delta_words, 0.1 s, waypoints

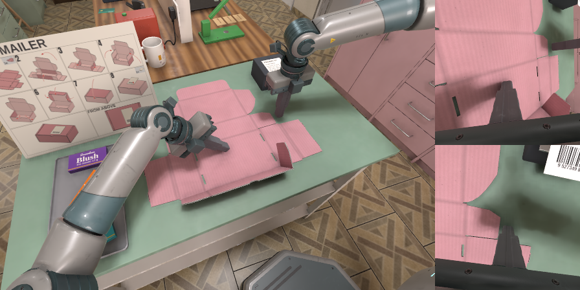R 213 529 508, 4 100 1, 94 -4 34, 0. L 23 537 371, 63 73 26, 69 -68 25, 0. Base. Camera 552, 0 82 58, 100 0 0

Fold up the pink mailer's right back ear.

R left 10 down 14 near 2 tipaway 0 L right 3 down 22 away 1 tipnear 2 cw 1 tipleft 1 open 1 B500500500
